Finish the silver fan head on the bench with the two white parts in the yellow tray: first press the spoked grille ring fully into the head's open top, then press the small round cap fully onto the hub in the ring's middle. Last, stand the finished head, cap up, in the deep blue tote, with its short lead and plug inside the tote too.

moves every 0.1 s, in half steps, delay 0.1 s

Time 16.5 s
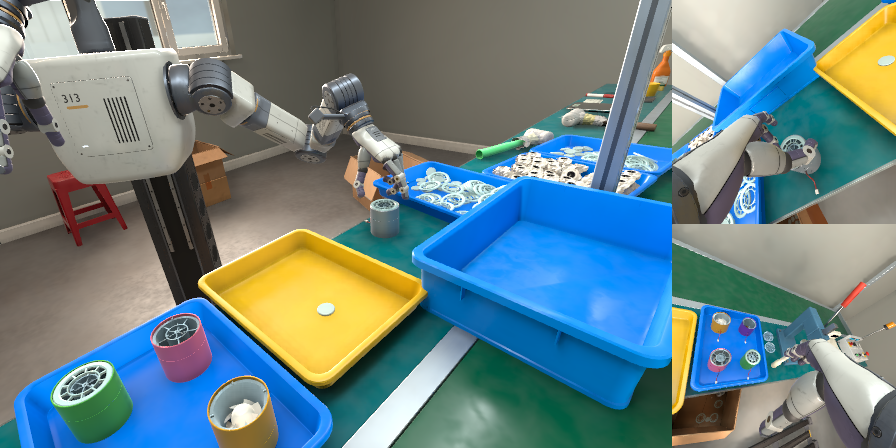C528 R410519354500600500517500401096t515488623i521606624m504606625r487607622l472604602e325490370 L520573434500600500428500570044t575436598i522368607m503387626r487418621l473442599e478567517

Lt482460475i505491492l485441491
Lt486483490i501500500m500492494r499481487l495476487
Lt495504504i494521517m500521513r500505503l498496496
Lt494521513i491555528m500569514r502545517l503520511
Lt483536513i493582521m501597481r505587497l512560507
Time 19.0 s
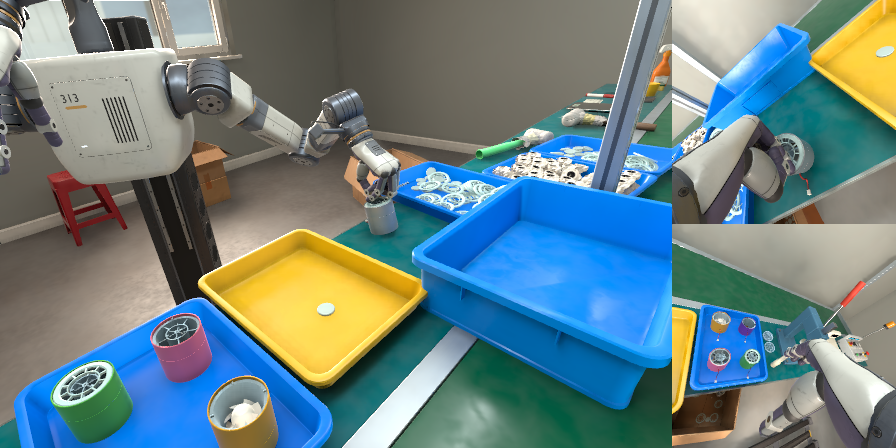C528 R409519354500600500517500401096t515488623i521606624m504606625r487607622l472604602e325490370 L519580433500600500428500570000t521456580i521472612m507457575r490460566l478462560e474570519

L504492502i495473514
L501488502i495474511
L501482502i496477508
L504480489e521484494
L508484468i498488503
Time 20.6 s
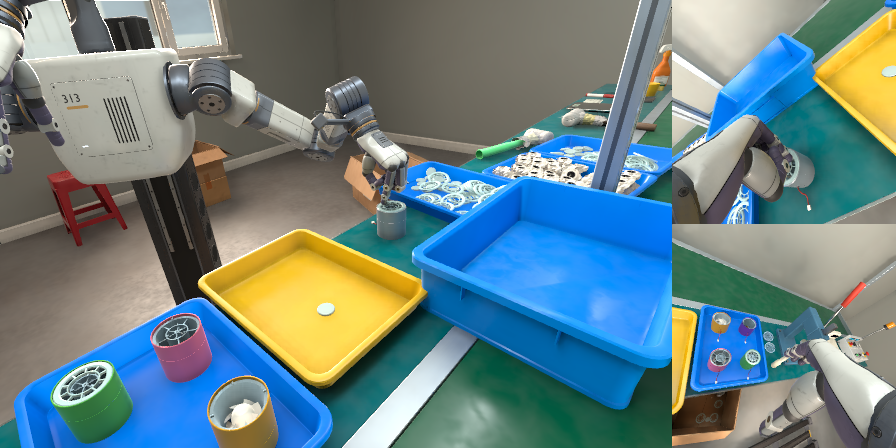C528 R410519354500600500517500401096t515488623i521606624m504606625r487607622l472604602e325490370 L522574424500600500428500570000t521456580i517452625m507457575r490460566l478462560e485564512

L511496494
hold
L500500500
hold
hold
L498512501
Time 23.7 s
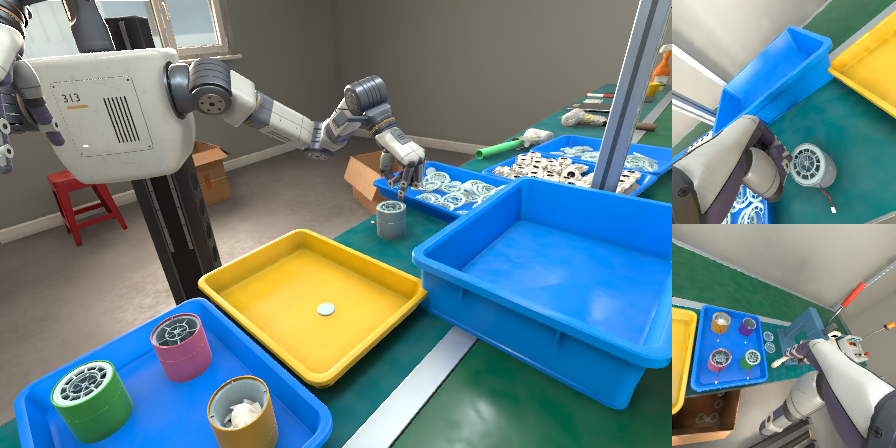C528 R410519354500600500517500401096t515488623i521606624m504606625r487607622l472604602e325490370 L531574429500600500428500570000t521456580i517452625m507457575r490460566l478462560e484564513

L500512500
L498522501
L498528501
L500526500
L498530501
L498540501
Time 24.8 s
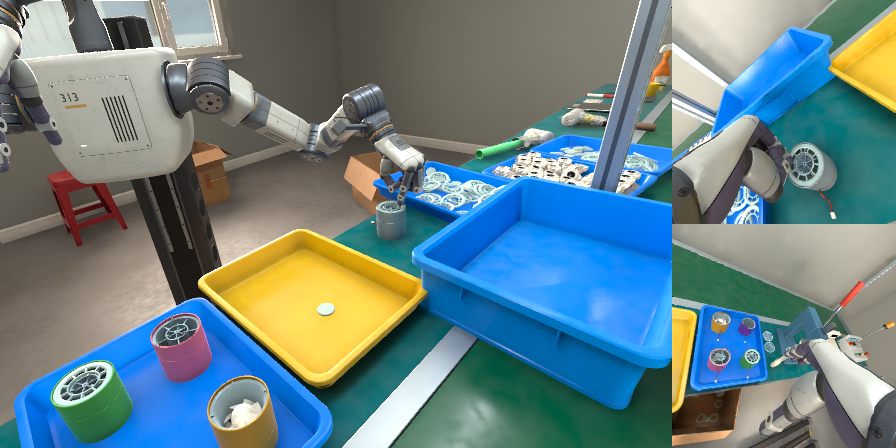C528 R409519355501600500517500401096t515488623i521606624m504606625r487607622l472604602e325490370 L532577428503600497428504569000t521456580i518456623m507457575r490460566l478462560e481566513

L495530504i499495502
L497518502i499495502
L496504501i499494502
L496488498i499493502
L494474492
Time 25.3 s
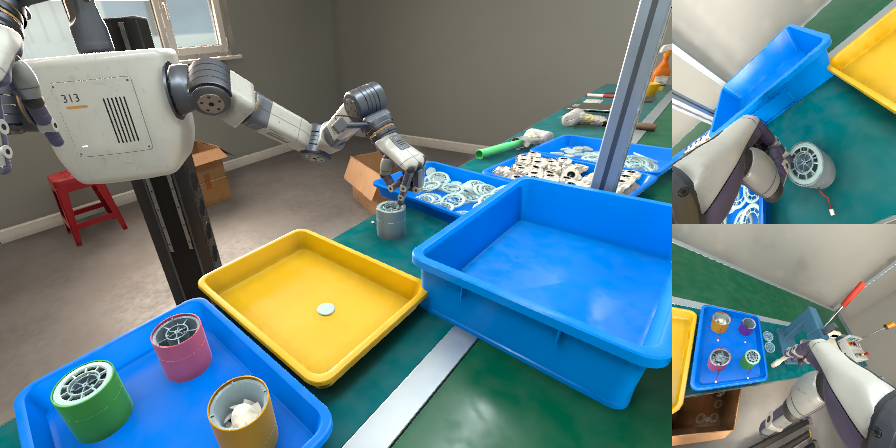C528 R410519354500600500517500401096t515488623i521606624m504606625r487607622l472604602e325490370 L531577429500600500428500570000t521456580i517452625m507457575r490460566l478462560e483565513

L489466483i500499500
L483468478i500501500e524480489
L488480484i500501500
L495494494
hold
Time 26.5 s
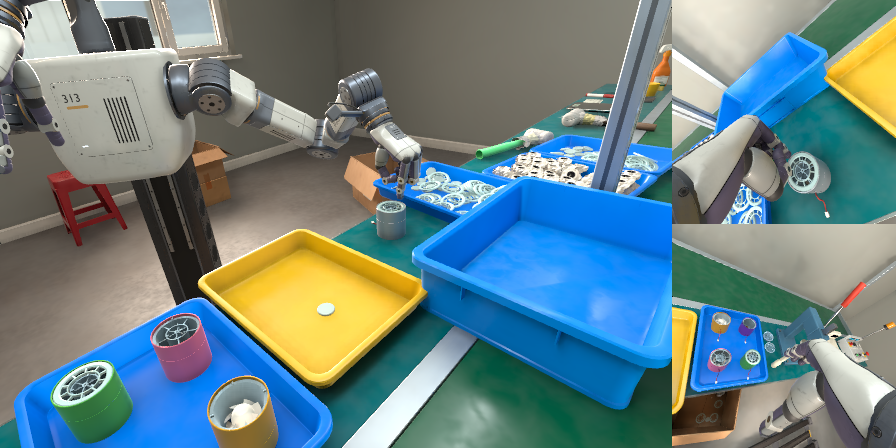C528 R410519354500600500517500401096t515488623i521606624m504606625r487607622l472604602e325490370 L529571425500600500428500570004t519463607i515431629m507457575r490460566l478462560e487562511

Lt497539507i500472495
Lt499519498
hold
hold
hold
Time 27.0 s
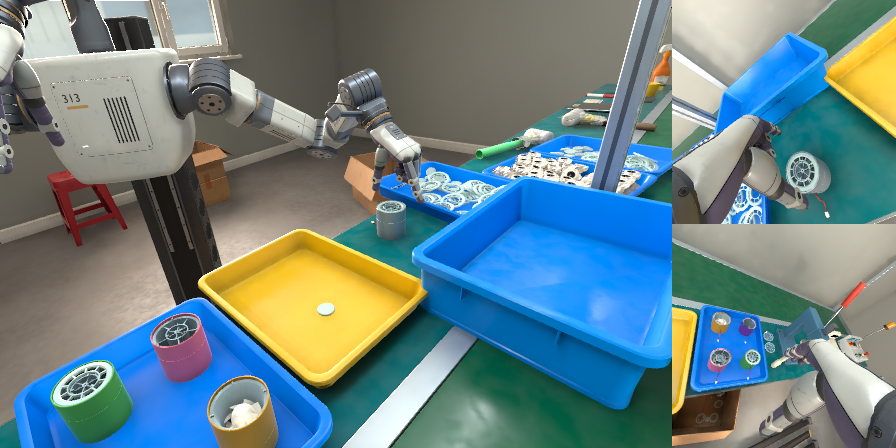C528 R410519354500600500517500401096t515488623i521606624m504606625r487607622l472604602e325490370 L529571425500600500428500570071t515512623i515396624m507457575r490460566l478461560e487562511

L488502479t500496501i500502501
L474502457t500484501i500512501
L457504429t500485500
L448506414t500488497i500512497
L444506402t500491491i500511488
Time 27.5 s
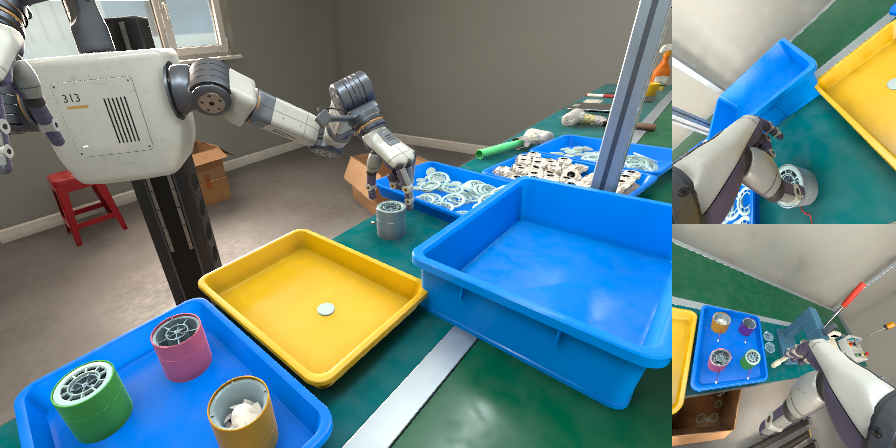C528 R410519354500600500517500401096t515488623i521606624m504606625r487607622l472604602e325490370 L522572413500600500428500570049t516496623i515409625m507457575r490460566l478461560e493559505

L441504399t500488484i500513483e561442435
L438504398t500490486i501511486
L441506404t500489490i501509493
L456506428t500496499i501504499m500500498r500500499l501500499
L472504451t500499499i500503500m500500499r500500501l501500500
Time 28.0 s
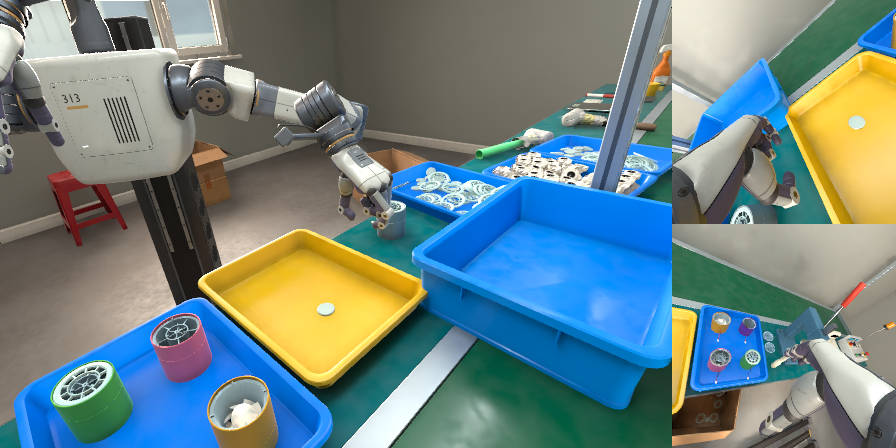C528 R410519354500600500517500401096t515488623i521606624m504606625r487607622l472604602e325490370 L508573391500600500428500570026t516482607i516425608m507457575r490460566l478461560e505545491

L480502468t501497499i501504499r500501500l500500499
L480500468t501490496i502510496m500500498r500500498l500500498e523410467
L482500471t500499499i500501499m500500501r500499500l500501500e522366463
L485500471t500501500i499497501r500500501l500500501e510316451
L481504466e491308426
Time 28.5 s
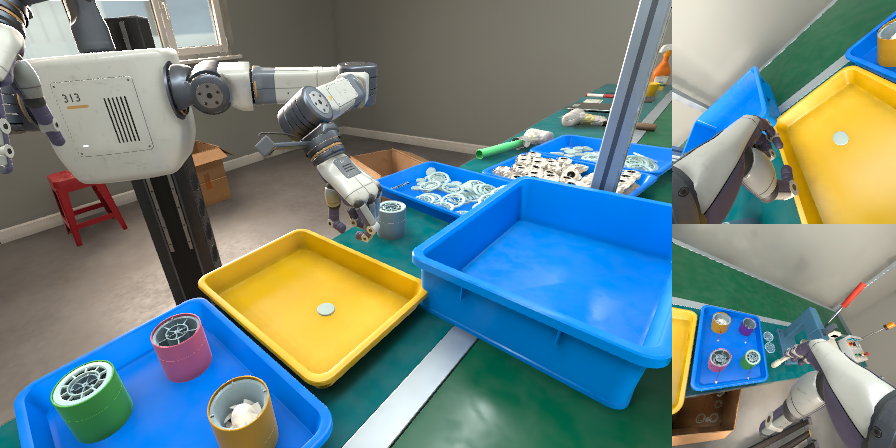C528 R410519354500600500517500401096t515488623i521606624m504606625r487607622l472604602e325490370 L503573382500600500428500569019t516477606i517430607m507457574r490460566l479461559e512513478

L472512451e474338396
L462520438e471400388
L461536434
L464556441
L473568455
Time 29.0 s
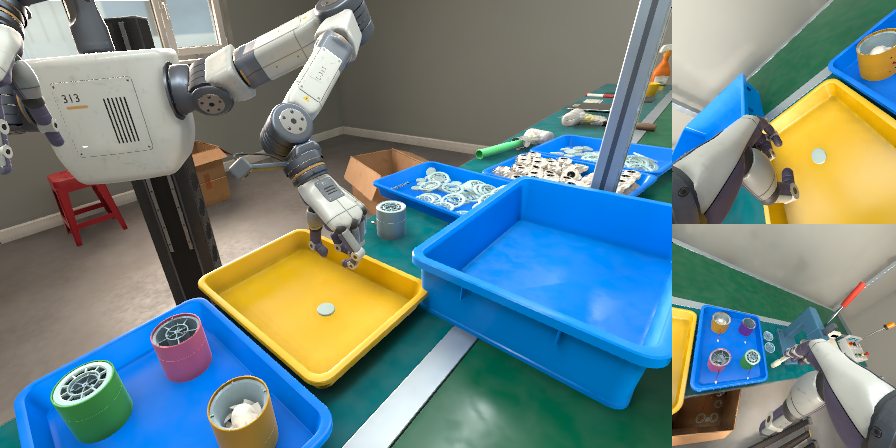C528 R410519354500600500517500401096t515488623i521606624m504606625r487607622l472604602e325490370 L495581369500600500428500569022t517479606i517428608m507457575r490460566l478461560e506489451

L482560474
L492540486
hold
L500504500
L501500502
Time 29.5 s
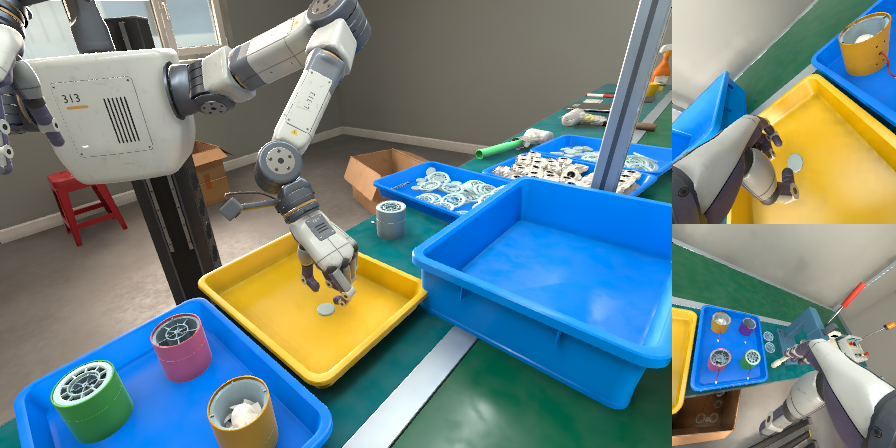C528 R410519354500600500517500401096t515488623i521606624m504606625r487607622l472604602e325490370 L493589365500600500428500569022t517479606i517428608m507457575r490460566l478461560e504491442

hold
hold
hold
L498514501
L496526501
L496532501
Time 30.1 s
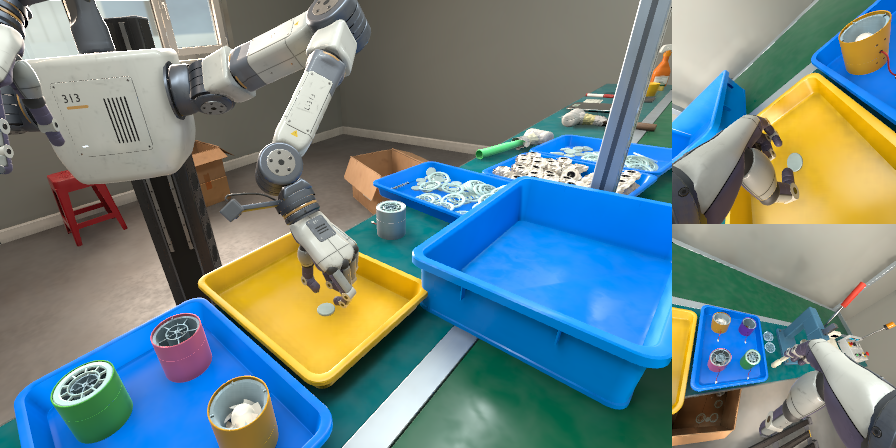C528 R410519354500600500517500401096t515488623i521606624m504606625r487607622l472604602e325490370 L492592365500600500428500570022t517479606i517428608m507457575r490460566l478461560e504492441

L497528500
L497524500
L498520501
L500512500
hold
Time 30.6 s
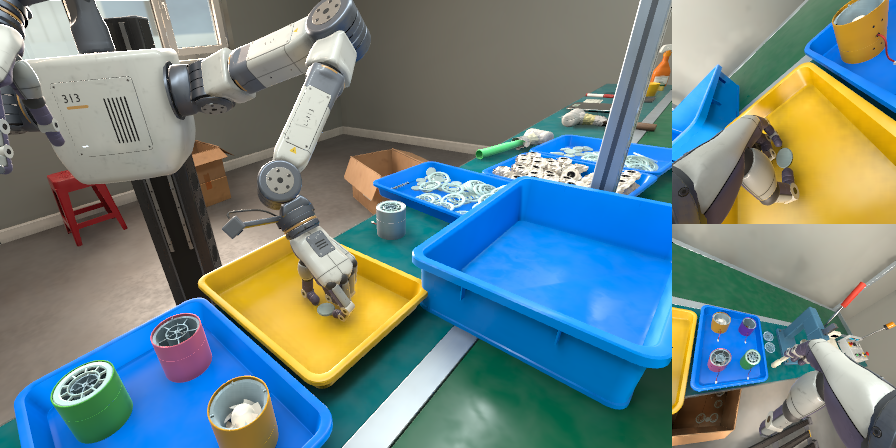C528 R410519354500600500517500401096t515488623i521606624m504606625r487607622l472604602e325490370 L492597365500600500428500570022t517479606i517428607m507457575r490460566l478461560e504495439

hold
Lt501495500i501504501
hold
Li500504501
Li500504500
Lt500498500i500504500
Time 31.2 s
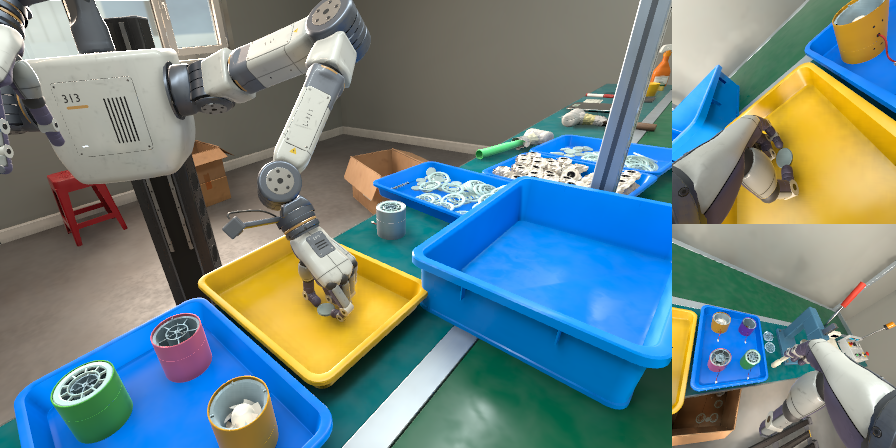C528 R410519354500600500517500401096t515488623i521606624m504606625r487607622l472604602e325490370 L492597365500600499428500570015t517474606i517432607m507457575r490460566l478461560e504495439

Li500504500
Lt500501500i500501500
Lt500498499i501503499m500500497r500499498l501500498
Li500502499r500500497
L500498500t500496499i500504499m500500497l501500497
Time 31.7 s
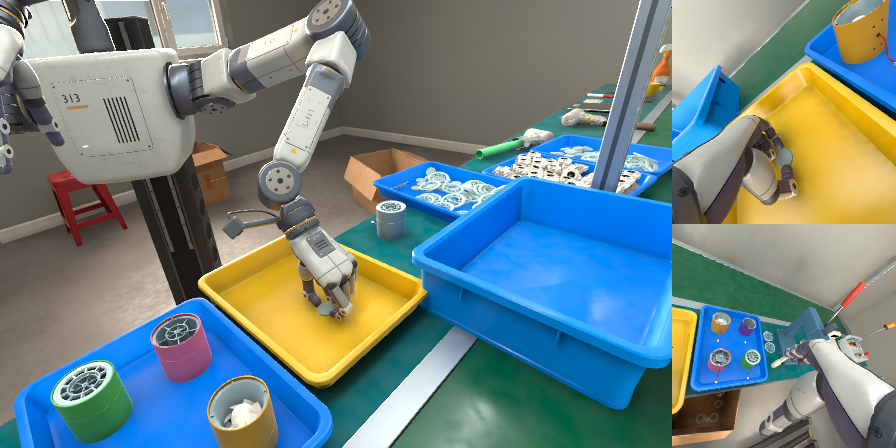C528 R410519354500600500517500401096t515488623i521606624m504606625r487607622l472604602e325490370 L492597365500600500428500570014t517474606i518434607m507457573r490460565l479461559e504495439

L500490500m500500497r500500497
L501480502i501506499m500500497r500500497l501500497
L502472503t500496499m500500497r500500497
L505466509m500500497r500500497l500500498
L507464515m500500497r500500497l500500498
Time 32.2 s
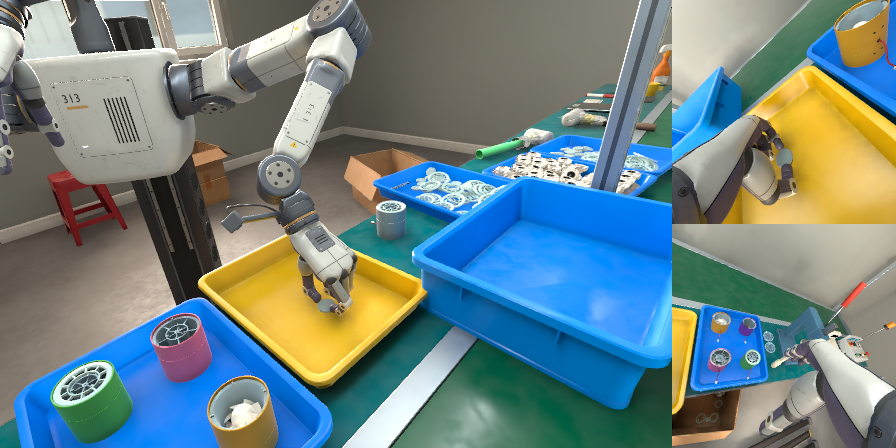C528 R410519354500600500517500401096t515488623i521606624m504606625r487607622l472604602e325490370 L492593365500600500428500570013t517473607i517434608m507457568r490460561l479461555e504493442

L510468520
L511474517t500496498m500500497r500499498l500499498
L506486511
hold
Lm500499498r500499498l500499499
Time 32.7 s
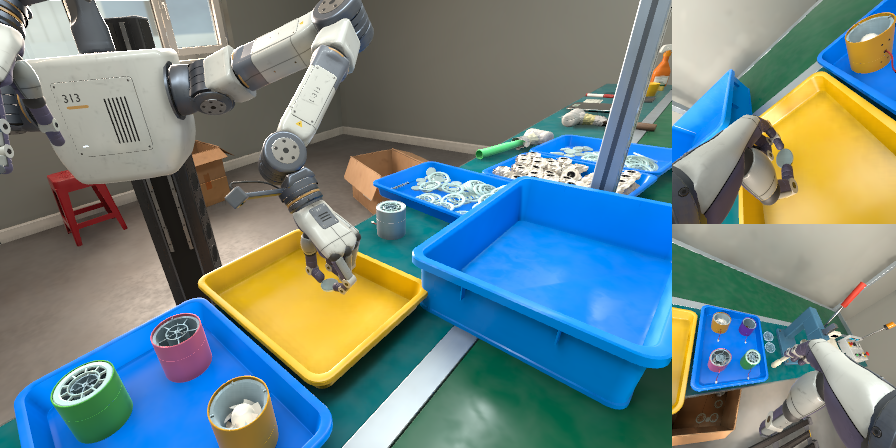C528 R410519354500600500517500401096t515488623i521606624m504606625r487607622l472604602e325490370 L494587369500600500428500570013t517473607i518434608m507457564r490459558l479460552e506491449

hold
hold
L511488517m500499500r499498499l500499499
L521476534
L530462555
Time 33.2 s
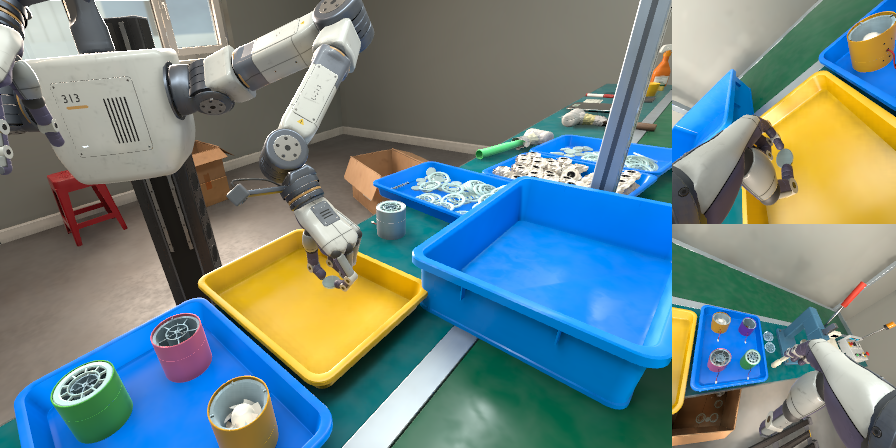C528 R410519354500600500517500401096t515488623i521606624m504606625r487607622l472604602e325490370 L495586371500600500428500569014t517473607i518434608m507455563r490458556l478458551e506492450

L536458566
L531468559e521570615
L522482544e510558578
L517488532e500516548
L516486530e491464530
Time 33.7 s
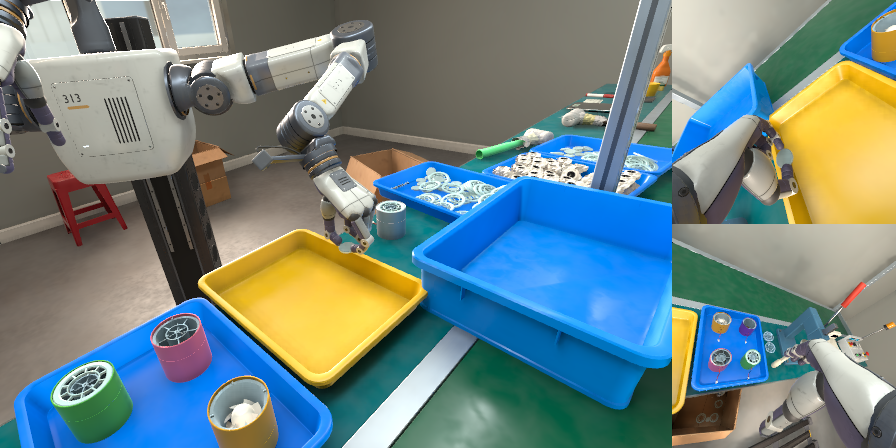C528 R410519354500600500517500401096t515488623i521606624m504606625r487607622l472604602e325490370 L503578384500600500428500570014t517473607i518434608m507455563r490457556l478458551e511503477

L517484532e483436521
L526484546e474412525
L539486569e460394539
L551486587
L552492596
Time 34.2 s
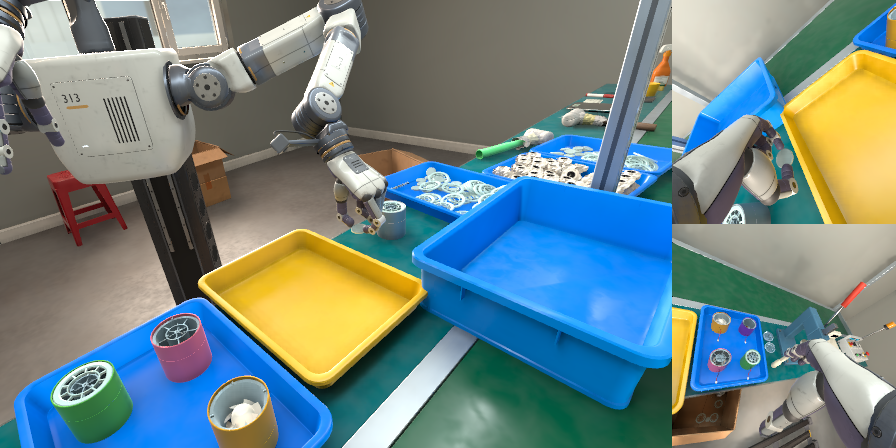C528 R410519354500600500517500401096t515488623i521606624m504606625r487607622l472604602e325490370 L510574398500600500428500570014t517473607i518434608m507455563r490457556l478458551e504482485

L552496596
L551500595
L551502592
L546502586
L536508569
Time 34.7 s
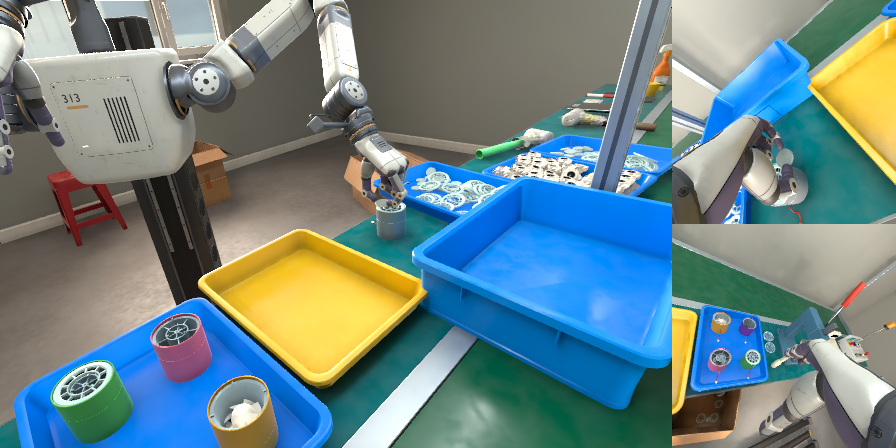C528 R410519354500600500517500401096t515488623i521606624m504606625r487607622l472604602e325490370 L523574421500600500428500570014t517473607i518434608m507455563r490457556l478458551e493469497

L524520544
L513524523
L506516508
hold
hold
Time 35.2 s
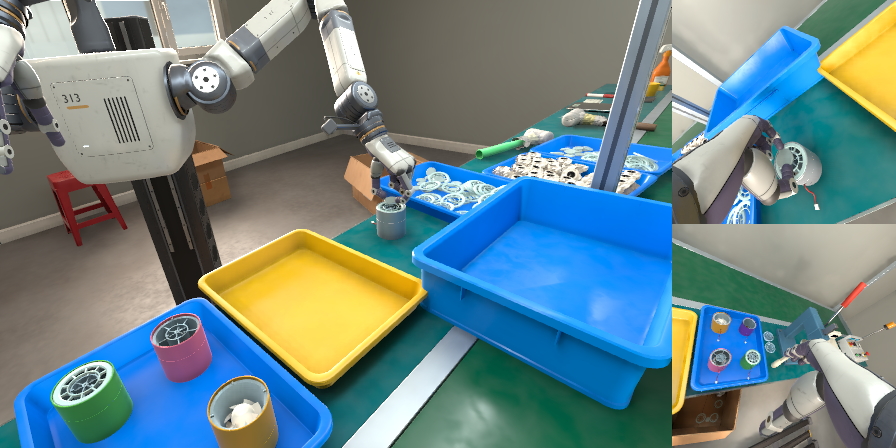C528 R410519354500600500517500401096t515488623i521606624m504606625r487607622l472604602e325490370 L526578427500600500428500570014t517473607i518434608m507455563r490457556l478458551e492471501

hold
L498510501506500495500
L500518503510500490500
L498520501511500489500
L499512498511500489500
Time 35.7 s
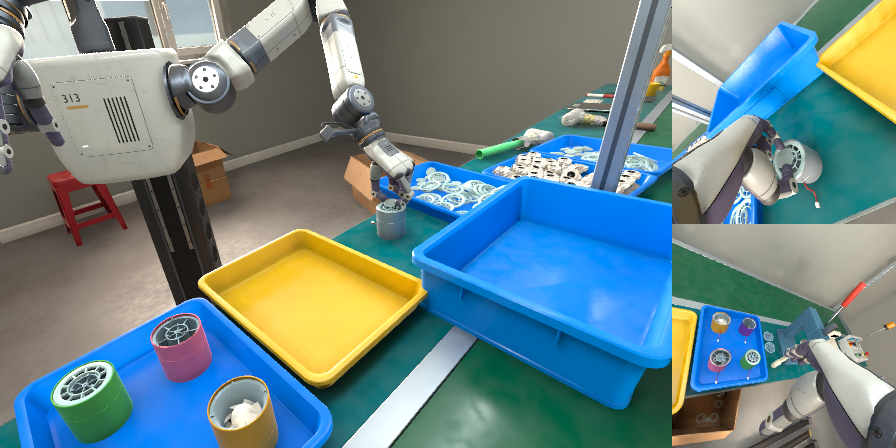C528 R410519354500600500517500401096t515488623i521606624m504606625r487607622l472604602e325490370 L526580428505600505428500569014t517473607i518434608m507455563r490457556l478458551e494474500

L499506498
hold
L497500500
hold
L499500498498500501500
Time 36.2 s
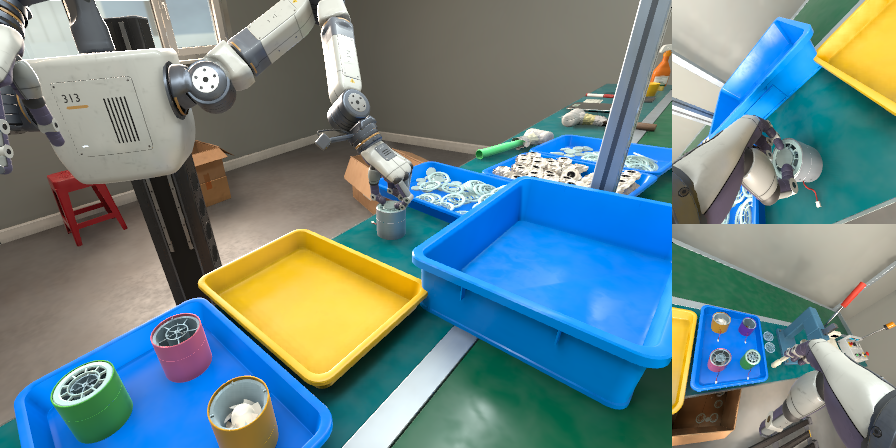C528 R410519354500600500517500401096t515488623i521606624m504606625r487607622l472604602e325490370 L526581428508599508428500570014t517473607i518434608m507455563r490457556l478458551e495474499

L499502498497500502500
L500502500495500506500
L501502502492500509500
L502502503490500510500
L501502502489500509500t500497499i500504498
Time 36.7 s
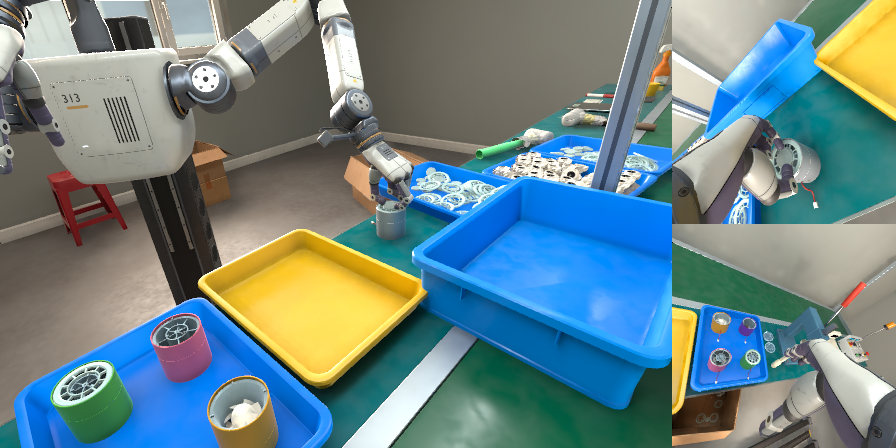C528 R410519354500600500517500401096t515488623i521606624m504606625r487607622l472604602e325490370 L526581428503600503428500570014t517473607i518434608m507455563r490457556l478458551e495474501

Lt500499499i500501499
L502502499497500502500t500501500i500499500
Lt500504500i500497500
Li500496500
hold
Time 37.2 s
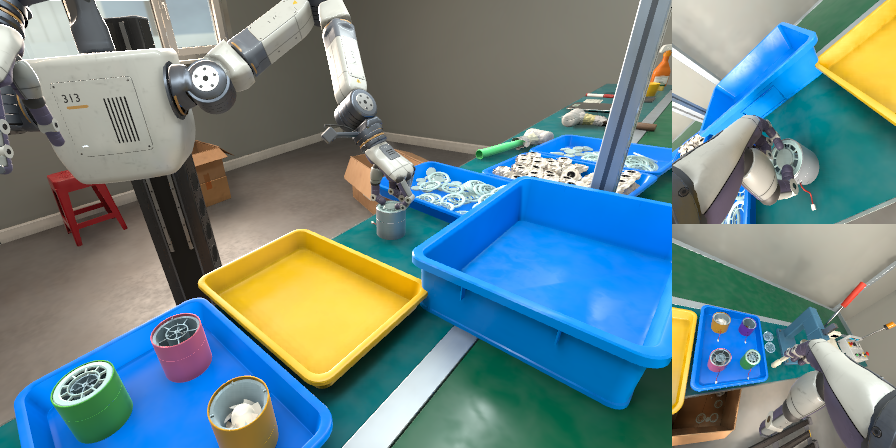C528 R410519354500600500517500401096t515488623i521606624m504606625r487607622l472604602e325490370 L526581427500600500428500570018t517476607i517432608m507455563r490457556l478458551e494475502

hold
Lt499501500i499498501
L500500500
L500494500
L500488500
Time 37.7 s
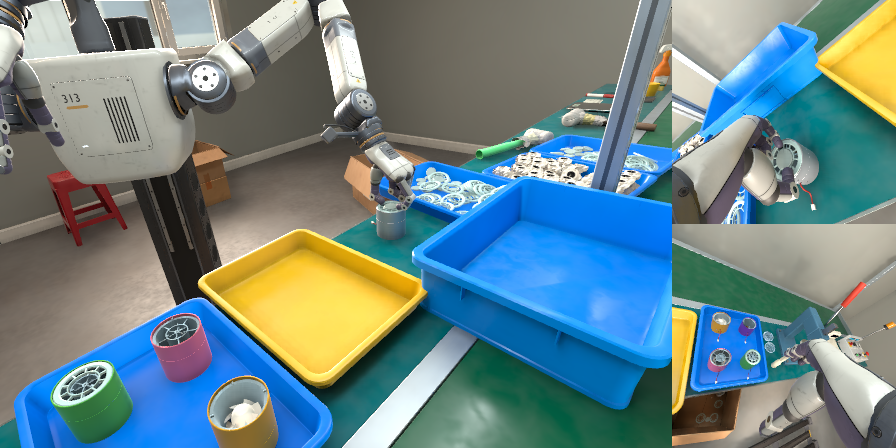C528 R410519354500600500517500401096t515488623i521606624m504606625r487607622l472604602e325490370 L526581427500600500428500570021t517478607i517430608m507455563r490457556l478458551e494475502

L500478500t500499500i500499500m500501502r500501502l500501501
L501470502i500500499m500501506r500502504l501502503
L501466502r500501503l501502506
L501470502m500500506r500501506l500501504
L501482502m500500505l500500502
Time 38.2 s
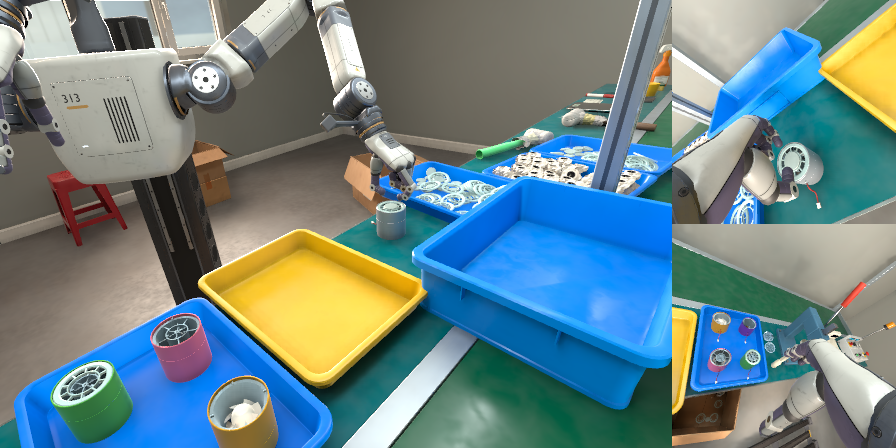C528 R410519354500600500517500401096t515488623i521606624m504606625r487607622l472604602e325490370 L526574428500600500428500570020t517477607i517429608m507456569r490459560l478460556e490468500

Lm499501505r500500504l500500502
L500500500r500500502
L500500500r500500502
Ll501500502
Lt504498501i500497502m500500501
Lt526485503i499482508m500501515r500502505l500500502
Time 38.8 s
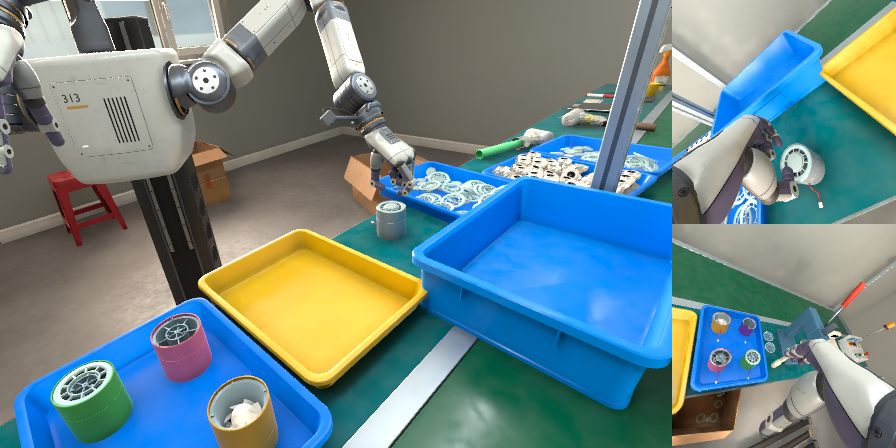C528 R410519354500600500517500401096t515488623i521606624m504606625r487607622l472604602e325490370 L526573428500600500428500570019t517477607i517429608m506457574r490459565l479460559e489466500

Lt544466496i502454506m498472545r499492534l500501513
Lt546448482i504438491m498419545r494452554l493480540
Lt524440469i507451485m499398516r493406535l483439539
Lt496448469i508477487m501421488r494407502l480418512
Lt487469480i507491492l486437489
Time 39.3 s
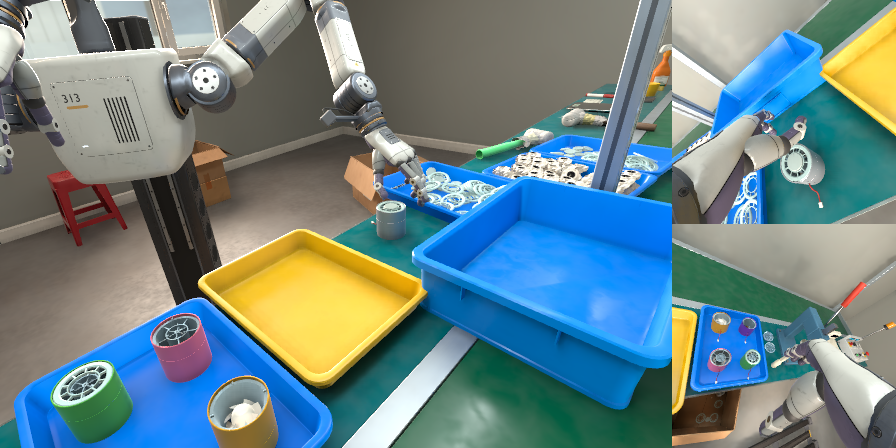C528 R410519354500600500517500401096t515488623i521606624m504606625r487607622l472604602e325490370 L526573428500600500428500570033t569410582i522362603m504362615r483378616l463407604e489466500

Lt490489493i503500500m500492494l496478488
Lt497506506i495521516m499521512r500505503l500496496
Lt495521513i491554528m499569514r502543518l502520512
Lt484535513i492580522m501596481r505587500l510555510
Lt471544502i497568508m502577455r507587463l517576481
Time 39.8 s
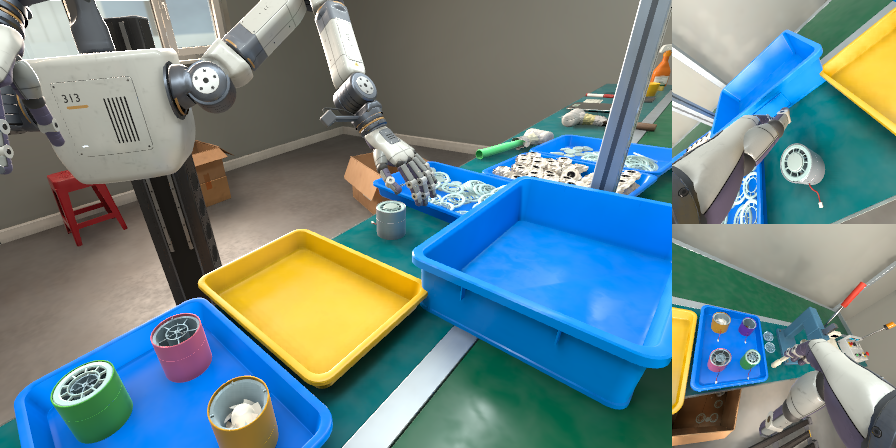C528 R410519354500600500517500401096t515488623i521606624m504606625r487607622l472604602e325490370 L526573428500600500428500570000t555410585i518394623m503399625r484386617l460392598e489466500

Lt470538493i500539499m502536454r506554447l515557459
Lt480525494
Lt490511498m501501492l504503484
Lt496504499r500501496l501500494
L500506500t498502498i500505498
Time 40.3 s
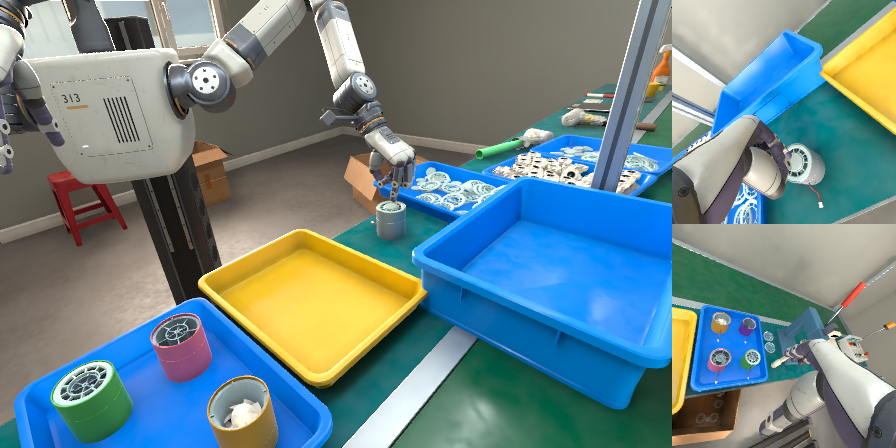C528 R410519354500600500517500401096t515488623i521606624m504606625r487607622l472604602e325490370 L526573428500600500428500570000t523454583i517447626m506456575r490459567l478461563e489466500

L500516500r500500499
L500524500
L500526500i501503499
L500522500
L498526501
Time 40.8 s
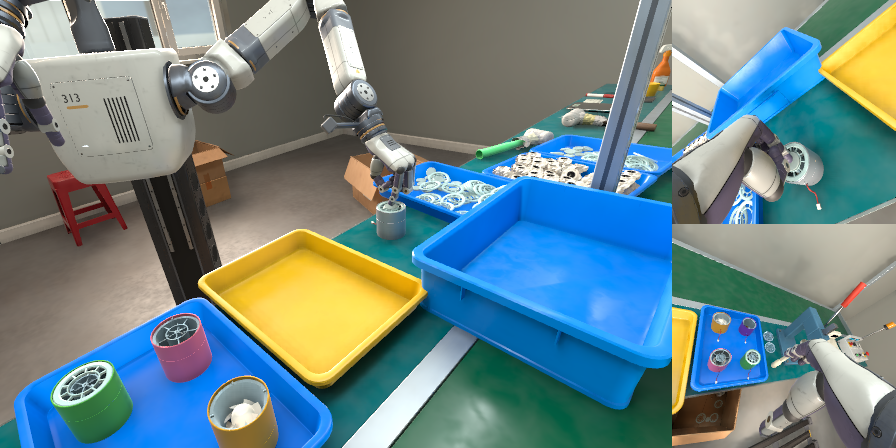C528 R410519354500600500517500401096t515488623i521606624m504606625r487607622l472604602e325490370 L526577427501600499428501570000t522455580i518454623m506456574r490460566l478461560e492470501

L497534502i499499501
L495540504
L495546504i499497501
L497550505i499494502
L495554506
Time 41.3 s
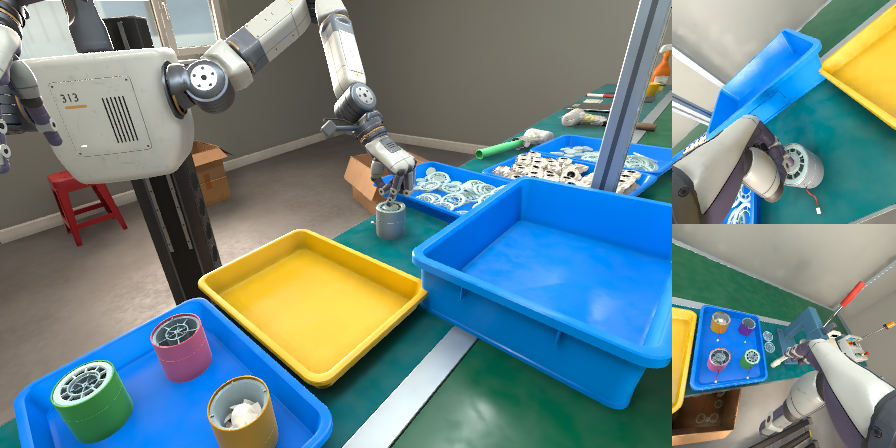C528 R409519355500600500517500401096t515488623i521606624m504606625r487607622l472604602e325490370 L527578427502600498428503569000t521456580i519461620m506456574r490460566l478461560e494474502

Li498489505
Li497485507
Li496481509
Li496478509
L496544508i496480509
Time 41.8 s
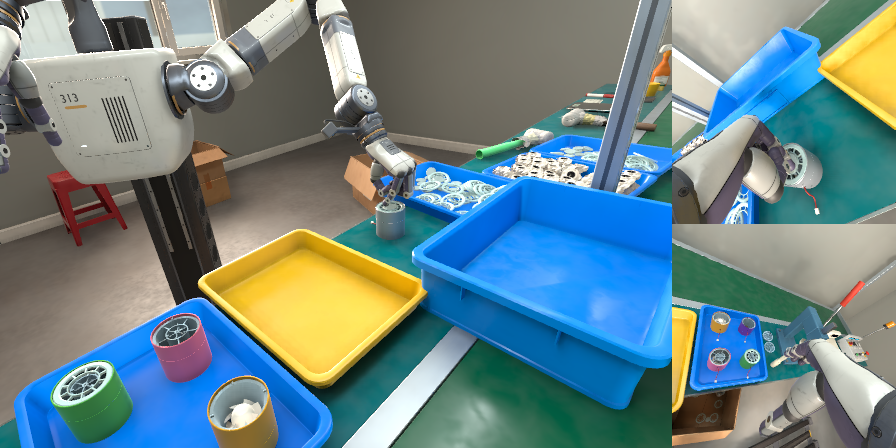C528 R409519355501600500517500401096t515488623i521606624m504606625r487607622l472604602e325490370 L526579427501600498428502570000t521457581i520467617m506456574r490460566l478461560e494474502

L498534507i496478509
L499524506
L501512504i496478508
L501500504i496478508
L504488502i496478507e488478494
